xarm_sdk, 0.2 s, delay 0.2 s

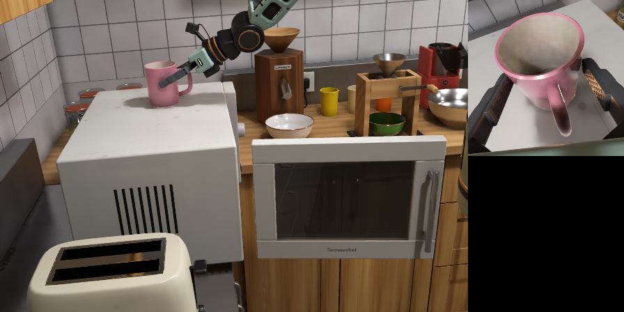R 789 359 1254, 75 48 -47, 54 -84 0, 80. Camera -137 1170 1567, 61 -68 -40, -76 -64 -6
arm.set_servo_cartesian([789.0, 358.6, 1253.5, -179.7, -62.2, 32.1])
arm.set_gripper_position(850)

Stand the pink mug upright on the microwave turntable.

arm.set_servo_cartesian([805.6, 369.7, 1242.3, -179.6, -62.3, 32.0])
